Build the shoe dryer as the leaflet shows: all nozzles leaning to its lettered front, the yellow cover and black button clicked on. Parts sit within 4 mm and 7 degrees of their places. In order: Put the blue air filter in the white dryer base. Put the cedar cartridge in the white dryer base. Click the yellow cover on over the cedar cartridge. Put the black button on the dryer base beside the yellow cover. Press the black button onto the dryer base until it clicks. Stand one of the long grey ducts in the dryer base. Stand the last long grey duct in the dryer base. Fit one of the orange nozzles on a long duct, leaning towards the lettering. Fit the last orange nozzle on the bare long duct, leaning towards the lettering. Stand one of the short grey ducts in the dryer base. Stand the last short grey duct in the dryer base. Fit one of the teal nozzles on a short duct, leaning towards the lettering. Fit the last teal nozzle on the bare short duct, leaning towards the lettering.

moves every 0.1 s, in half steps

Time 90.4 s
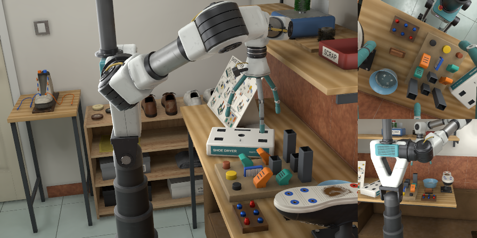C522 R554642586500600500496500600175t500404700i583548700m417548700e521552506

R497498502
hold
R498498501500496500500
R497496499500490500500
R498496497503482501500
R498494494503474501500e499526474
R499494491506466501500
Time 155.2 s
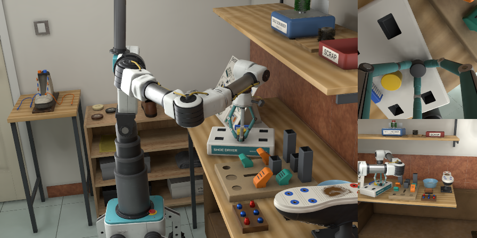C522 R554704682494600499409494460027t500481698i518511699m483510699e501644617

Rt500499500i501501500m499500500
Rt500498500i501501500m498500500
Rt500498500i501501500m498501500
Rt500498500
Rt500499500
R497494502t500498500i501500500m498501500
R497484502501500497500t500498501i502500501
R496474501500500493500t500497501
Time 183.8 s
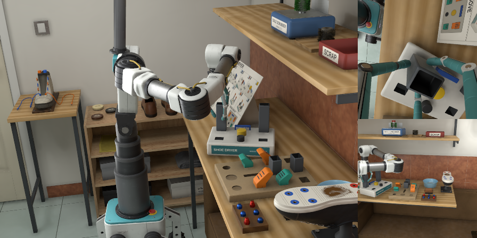C522 R535690712506599513598497480039t500478698i524514700m477515699e506639621

R498492501t500497500i501502500m499501500
R497474499t500491500i505504500m494503500
R496452498500502500500t500486501i510506500m489505501
R496430501499514498500t500483501i513507500m486507501
R495418503501530497500t500482501i514507500m485508500
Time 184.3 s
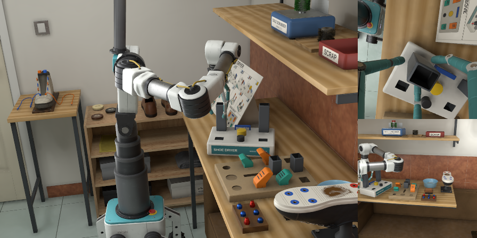C522 R535686711506599513598497479060t500465699i532519700m468519700e506636621

R499420498505552497500i509504500m491505500
R503428486510570500500t500505500i496497500m504497500
R508444463515584504500t500512500i490494500m510494500
R514460439521592510500i490495500m510494500e426488441
R517478418523596513500t500505499i494497499m506496499
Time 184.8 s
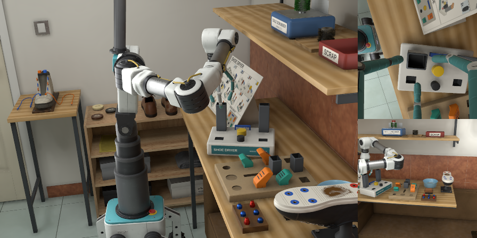C522 R537672707511598516578501438064t500463700i533519700m466520700e503631617

R520492402526598516500t500501500i498499500m501499500
R520506392526598516500m501500500
R523516385526598516500
R525524381525598515500
R526530378526598514500
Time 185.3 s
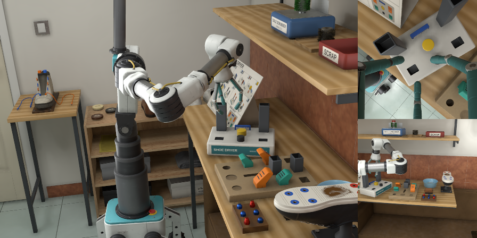C522 R541672689514596524529519406060t500463700i531518700m469519699e480633604

R529538379527598511500
R531544379526596506500
R532550384526596502500
R532554391527594496500
R533558400528592488500
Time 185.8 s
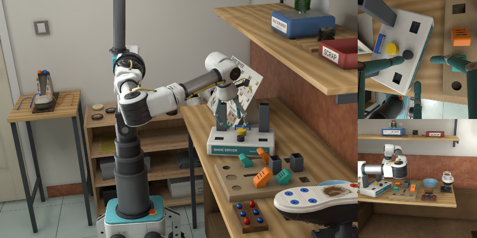C522 R548680666525592529465537414060t500463700i531518700m469519699e455631596

R535560409529590482500e385478491
R536562422531586474500e397482498
R539564432532582469500
R542568447532578459500
R545568462532572454500
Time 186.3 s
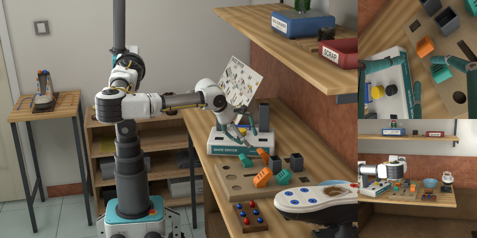C522 R558692649554581524432558455060t500463700i531518700m469519699e436628596

R550564481529558454500
R555560499524544457500
R558552511518530463500
R559544515
R551532514
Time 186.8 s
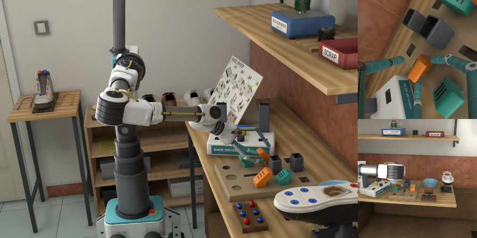C522 R570704644580559512442581490060t500463700i531518700m469519699e440630595

R533518506
hold
hold
hold
hold
R499500503500502500500
